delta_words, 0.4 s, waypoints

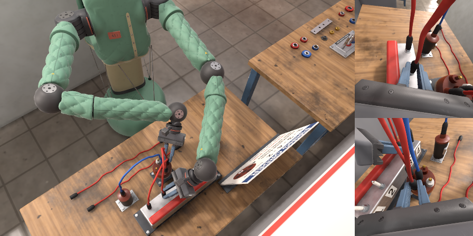R -42 1108 469, -20 64 -74, -97 0 26, 17. L -46 1111 316, -74 63 -25, -33 0 94, 17. Base. Camera 1242, 0 85 52, 100 0 0

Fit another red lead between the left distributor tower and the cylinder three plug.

R left 1 up 1 near 1 tipaway 0 open 15 L up 2 tipaway 0 open 15 B500500500
